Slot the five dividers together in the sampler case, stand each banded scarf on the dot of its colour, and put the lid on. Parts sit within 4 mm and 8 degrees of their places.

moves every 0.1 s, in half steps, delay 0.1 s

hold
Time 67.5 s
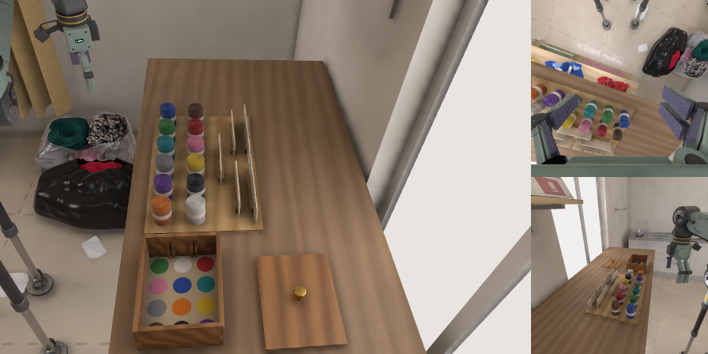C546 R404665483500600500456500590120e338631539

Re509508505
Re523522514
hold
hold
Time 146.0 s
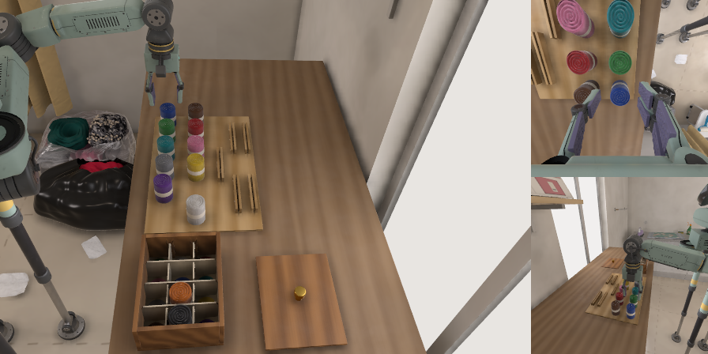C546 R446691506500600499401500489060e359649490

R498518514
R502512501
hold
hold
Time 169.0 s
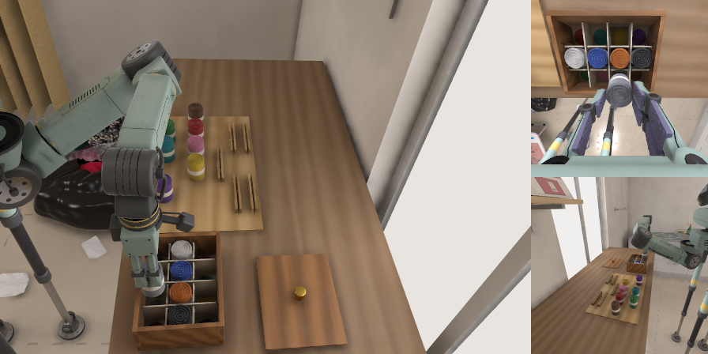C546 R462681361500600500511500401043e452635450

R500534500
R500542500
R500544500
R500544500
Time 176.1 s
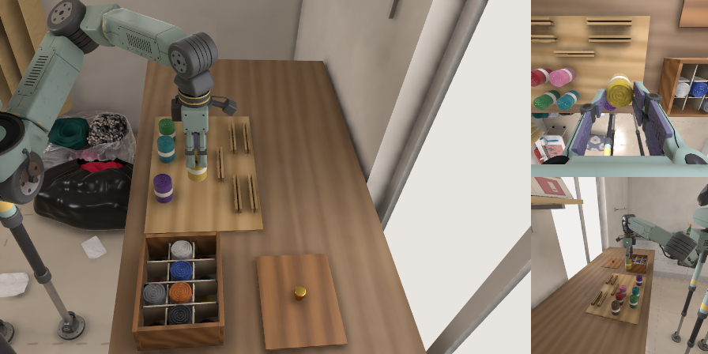C546 R476674427500600501511501401043e408631483

R519500393e584504468
R520502394e586508462
R518500390e591508453
R519500393e580500447
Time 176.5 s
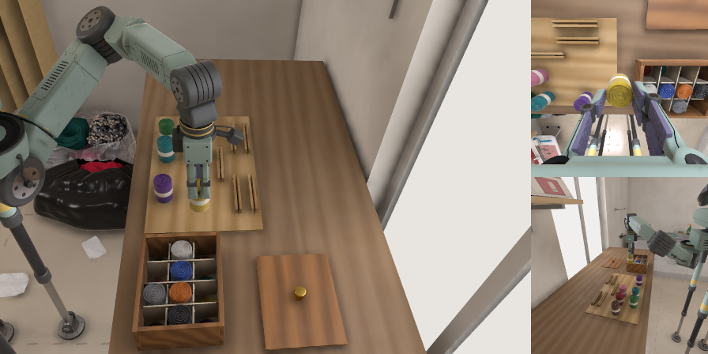C546 R480675405500600501511501401043e427633474

R519500393e581502440
R519500393e583510434
R520500392e576504428
R520500394e561490423
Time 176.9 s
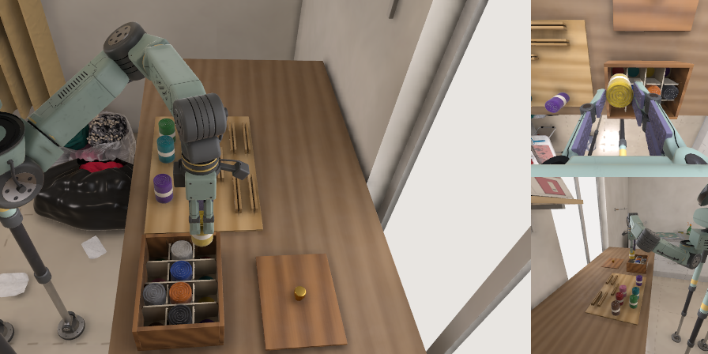C546 R484675382499600500511501401043e444633460

R515500403e547488427
R511512424e539500444
R509524445e535518461
R506528471e527530483
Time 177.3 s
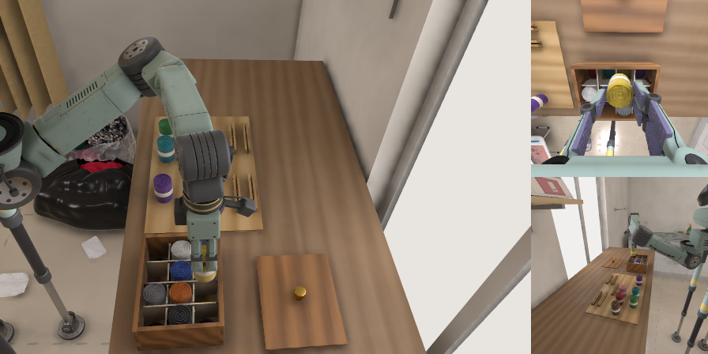C546 R487677365500600500511501401043e453633447

R503522490e518532497
R500512500
hold
hold
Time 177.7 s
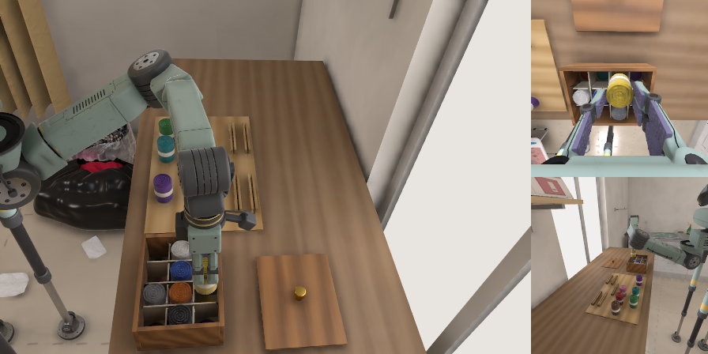C546 R487680364500600500511500401043e455637447

hold
R502504501
R502512501
R502524501
R500534500
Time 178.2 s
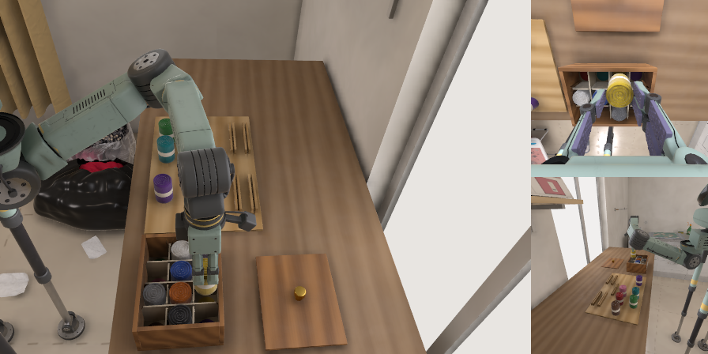C546 R487682364500600500511500401043e455638447

R499542502
R500544500
R500544500
R498542499
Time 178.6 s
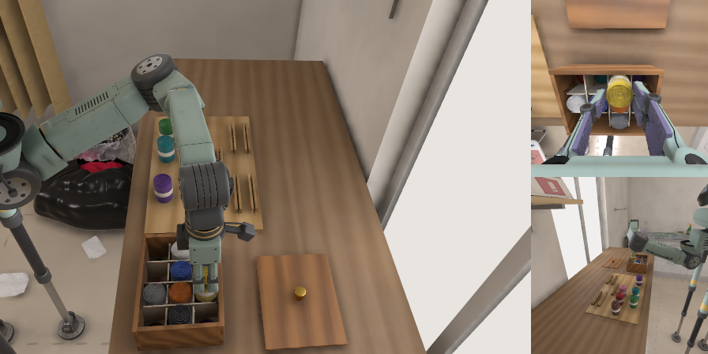C546 R487689364500600500511500401043e456641448

R500536500
R500530500
R500526500
R500520500
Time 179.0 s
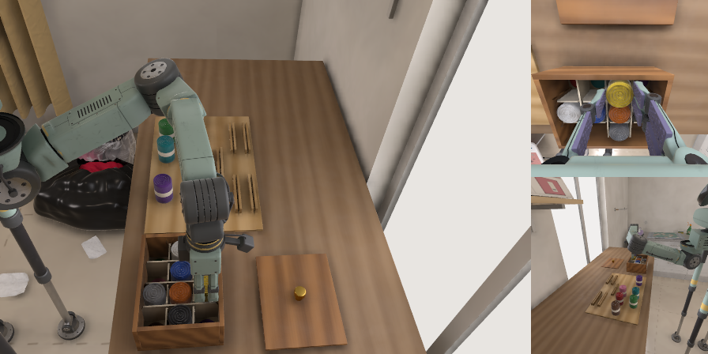C546 R487698364500600500511500401043e457645449

R500512500
R500506500498500499510
R500504500498500499507
hold
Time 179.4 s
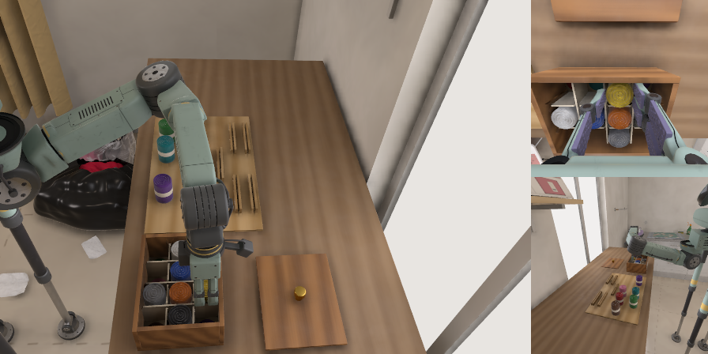C546 R487701364500600500511500401046e457646450

hold
hold
hold
R500488500500500500510
R500472503
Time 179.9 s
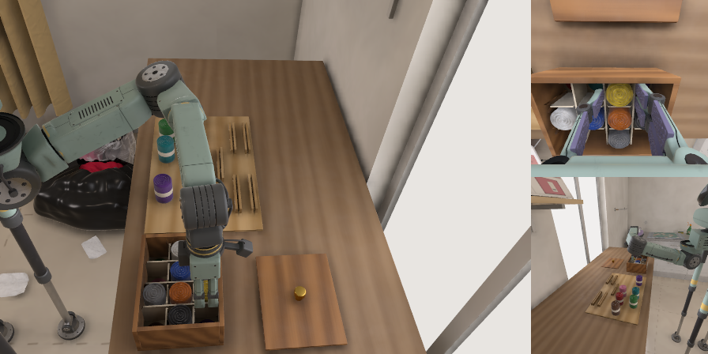C546 R487701364500600499511499401050e457646450

R497454516
R495446535
R490458565e466494547
R486482589e454508568
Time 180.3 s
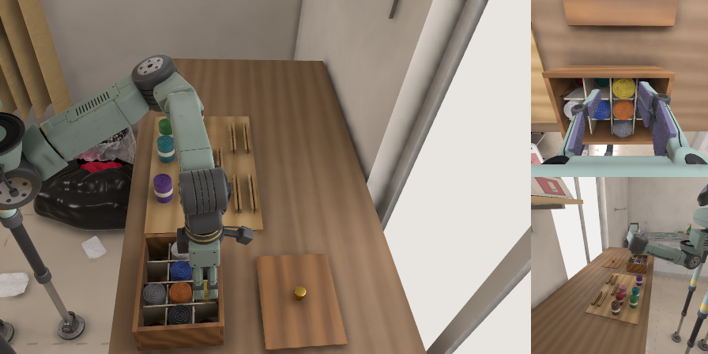C546 R486691369501600499511499401060e452642455

R483496605e442518582
R482500610502500501500
R482500610
R481500607
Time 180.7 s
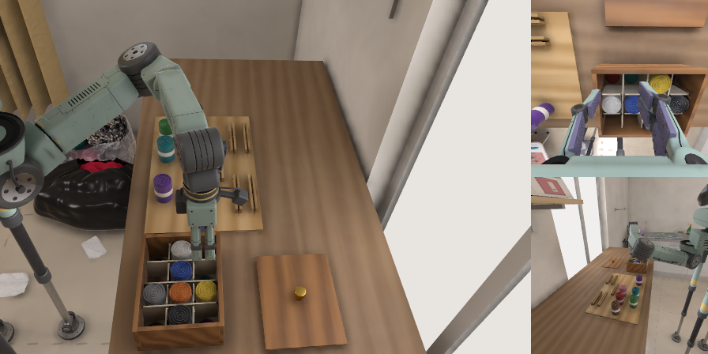C546 R483690391501600500511499401060e439646472

R483500608
R483500608e410492555
R483500608e408490548
R481500607
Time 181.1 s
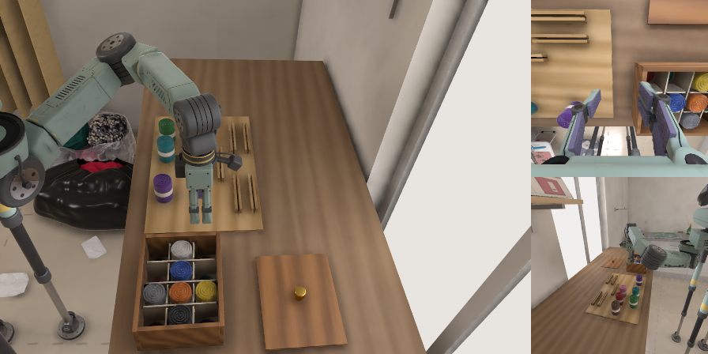C546 R479690414500600499511499401060e421647484

R483500608e414500535
R484500607e410486527
R481500607
R482500610
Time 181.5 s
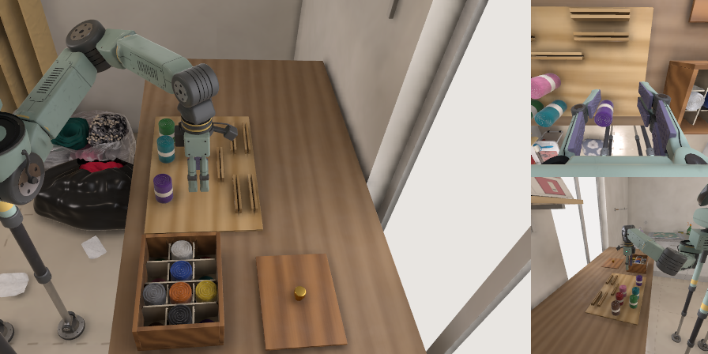C546 R476690436500600499511499401060e403647491

R483500608e429502514
R483500608e428486505
R484500604e442494504
R485500599e452504504
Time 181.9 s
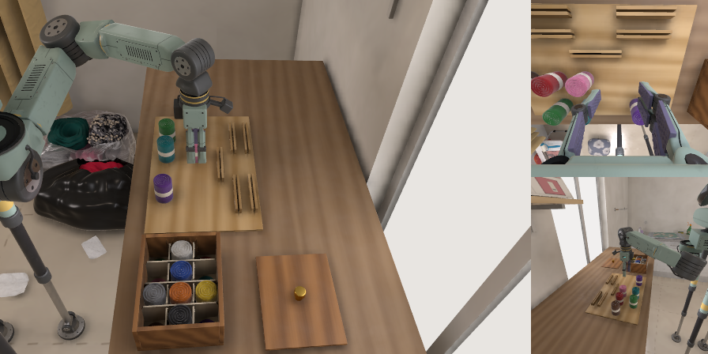C546 R472690459500600499511499401060e389647493

R487506585e465510505
R489512564e475516505
R493518536
R497518513
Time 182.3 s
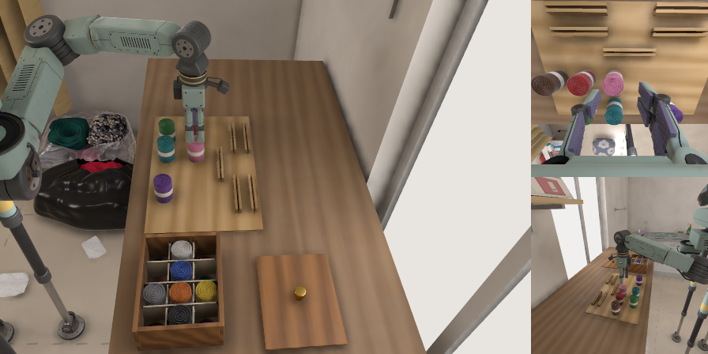C546 R469692475500600499511499401060e383650494

R500512500
hold
hold
R500500500
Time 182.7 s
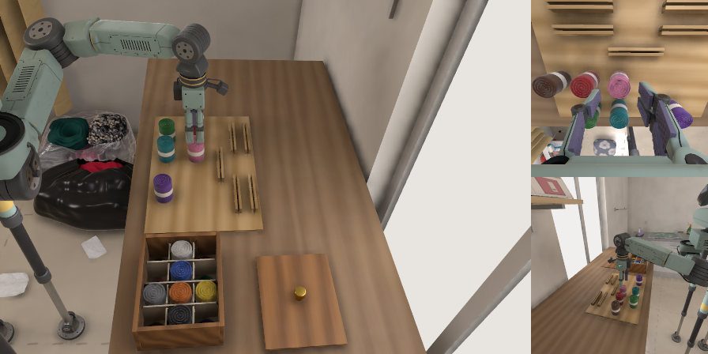C546 R469694476500600500511500401060e383651494

R500502500
R502510501
R502522501
R500530500
R499532502
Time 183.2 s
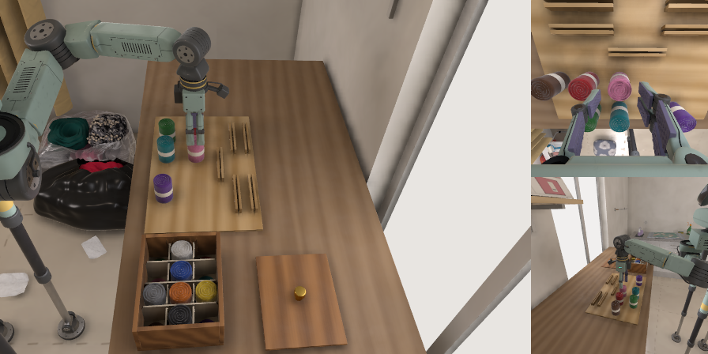C546 R470698476500600500511500401060e383653495

R499524502
R500516500500500500478
R500508500
R500504500
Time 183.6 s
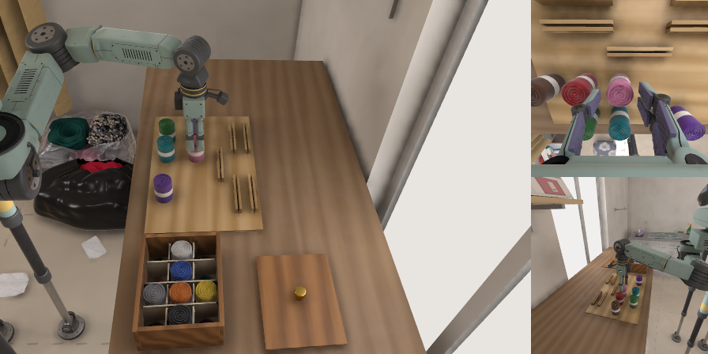C546 R469702476500600500511500401056e382654495

hold
hold
hold
hold
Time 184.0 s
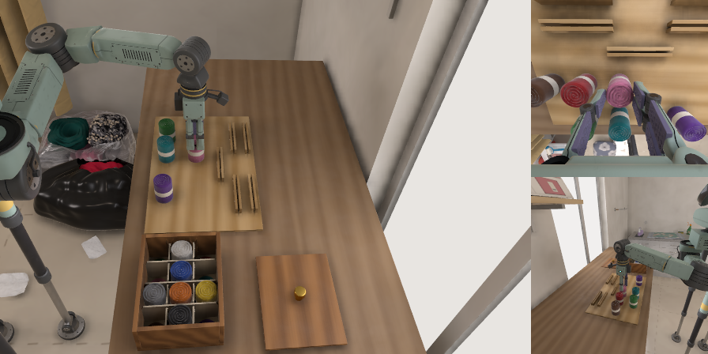C546 R469702476500600500511500401043e382655495

R500500500500500500493
R500500500500500500504
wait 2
R500486500
R500470500
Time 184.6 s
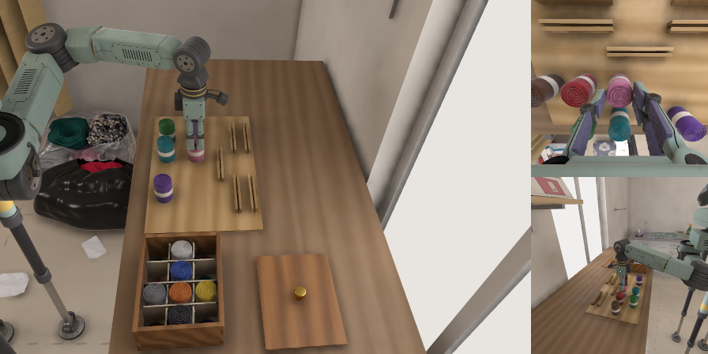C546 R469702476500600500511500401043e382654495

R500442500
R500418497
R499406486
R497410469
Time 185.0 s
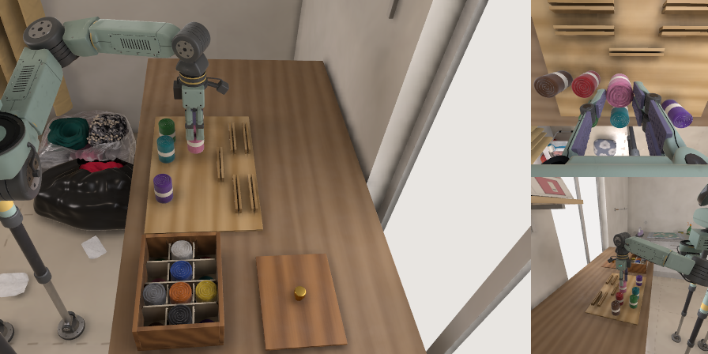C546 R469688476500600500511500401043e383646493

R496430445
R494454422
R492478403
R490492390
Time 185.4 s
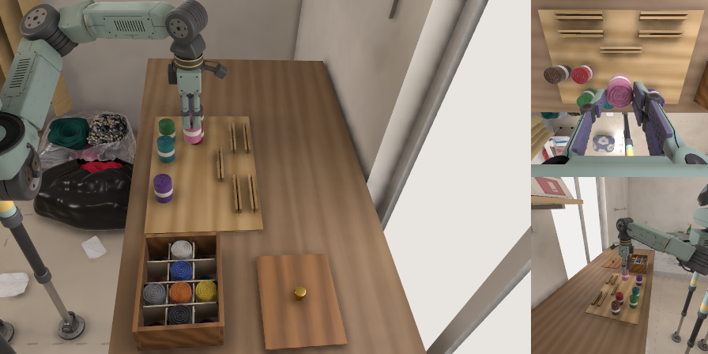C546 R468675463500600500511500401043e386638490

R491500386
R491500386
R491500386e551490488
R490500387e565502491
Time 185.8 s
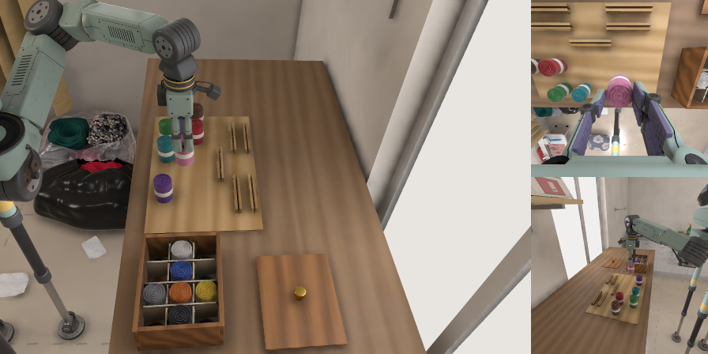C546 R466674439500600501511501401043e394633487

R491502386e567490482
R491502386e574488476
R491500386e584494471
R491500386e593502466
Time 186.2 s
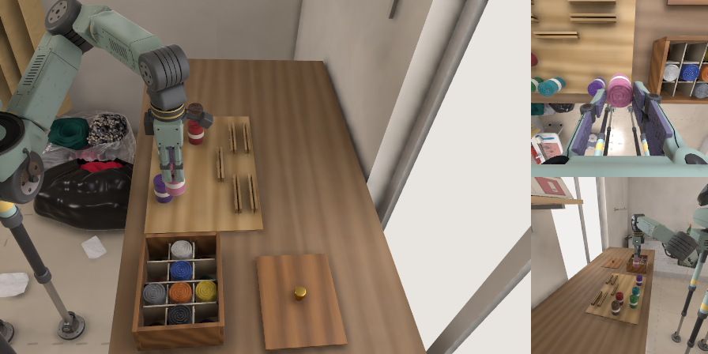C546 R464675415500600501511501401043e410632482

R489500385e600502455
R489500385e606510448
R491500389e595502439
R493502396e591506435
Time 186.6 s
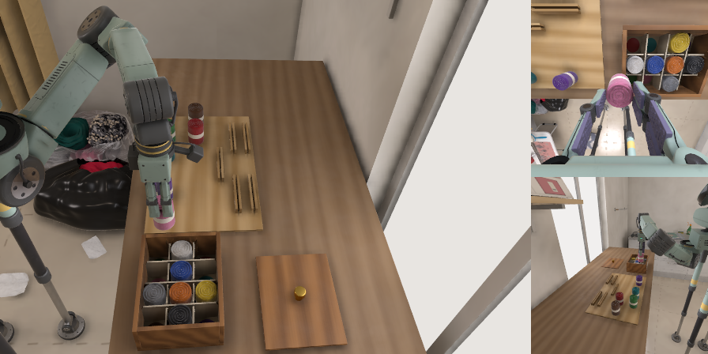C546 R462674391500600501511501401043e431632471

R492512413e573506441
R494524438
R497528466
R500522487
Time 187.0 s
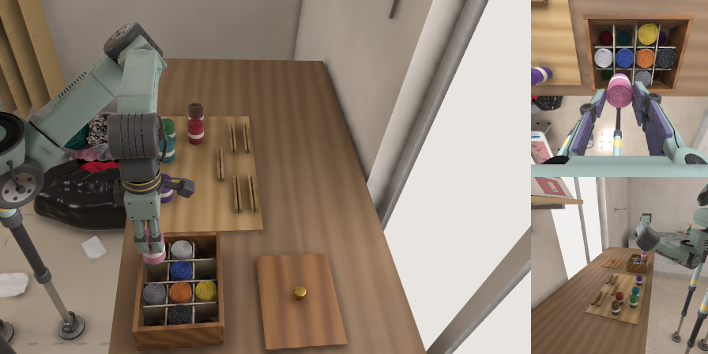C546 R460678375500600501511501401043e442632461

R501512498
R502504501
hold
hold
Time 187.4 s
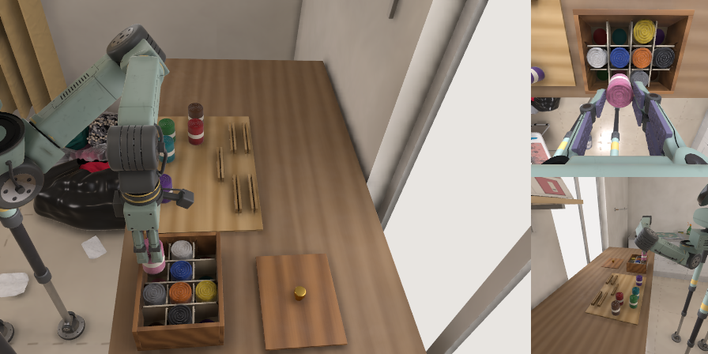C546 R460680374500600500511500401043e442633461

R500506500
R502514501
R502528501
R500540503
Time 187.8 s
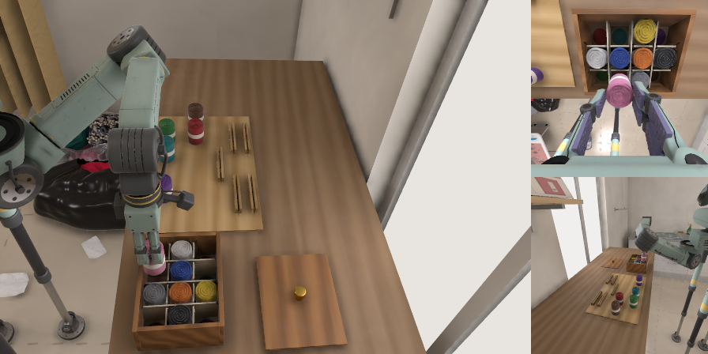C546 R461683374500600500511500401043e442634462

R499546502
R500548500
R500544500
R500538500
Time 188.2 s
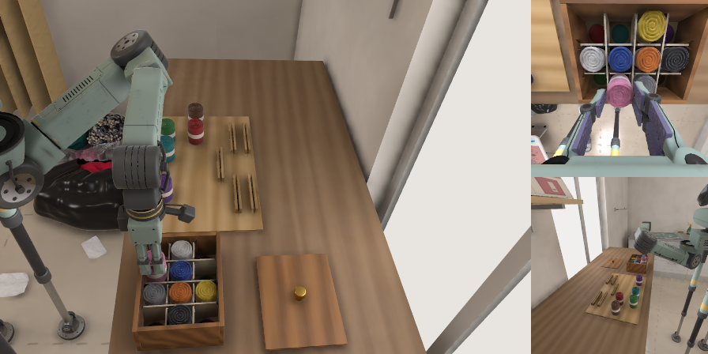C546 R460693374500600500511500401043e443637463

R500530500
R500522500
R500514500
R500510500500500500510
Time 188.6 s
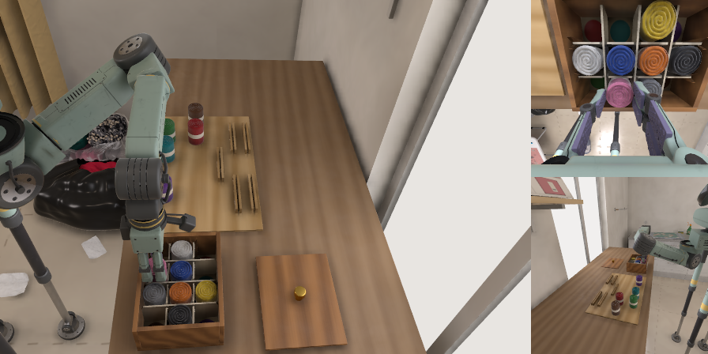C546 R461698374500600500511500401043e444639463

R500504500500500500507
hold
hold
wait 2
R500488500500500500510
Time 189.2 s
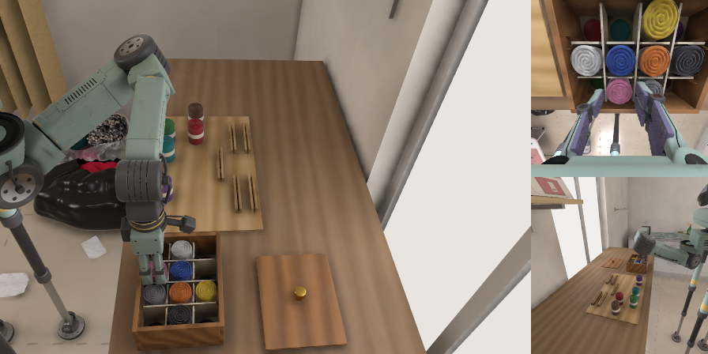C546 R461699374500600500511500401050e444639463

R498472506e496500505
R497460529e478500523
R494458557
R490472588
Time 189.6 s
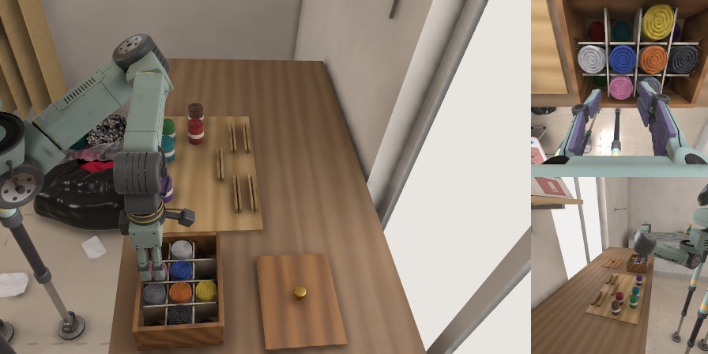C546 R460692378500600500511500401060e439639468

R488490605
R487500616
R487500619
R487500616e385520560
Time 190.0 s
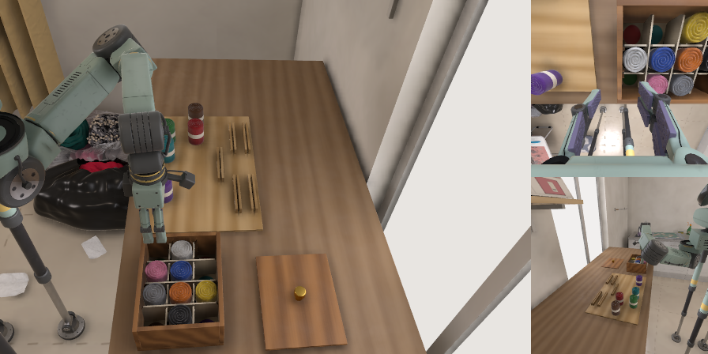C546 R458690400500600499511499401060e420647484

R487500616e379510548
R487500616e375498534
R488500618e380504525
R488500615e386494512
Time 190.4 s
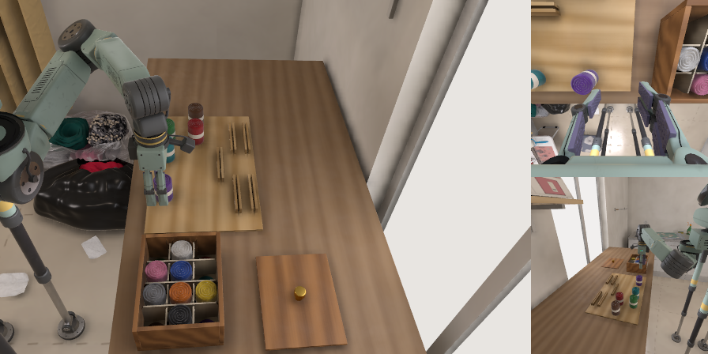C546 R455690421500600499511499401060e401648491

R486500613e397498505
R488500615e399488497
R488502618e414498494
R489500613e428492490
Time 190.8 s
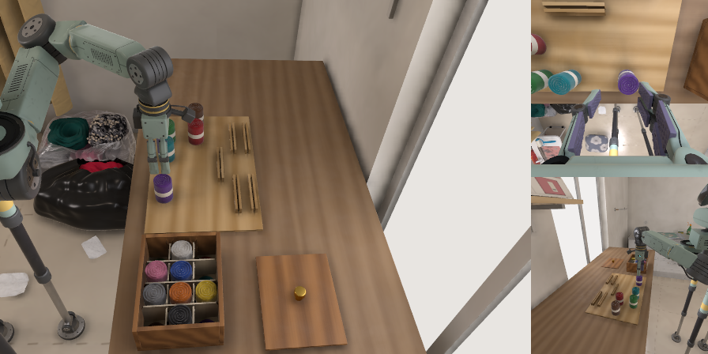C546 R452690449500600499511499401060e374648493

R489500610e438490487
R490504590e455498491
R492512572e473512498
R497518541
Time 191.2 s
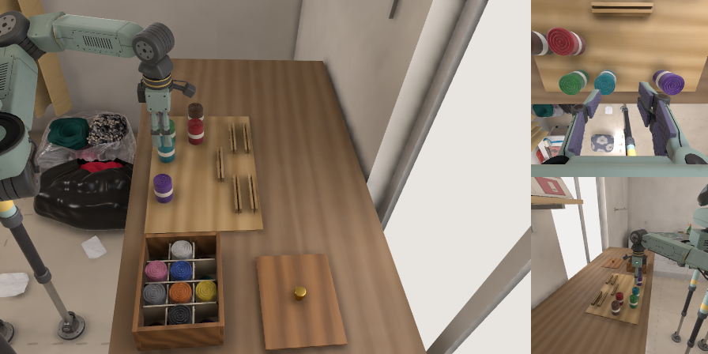C546 R450691470500600499511499401060e363648491

R499520517
R500512503
hold
hold
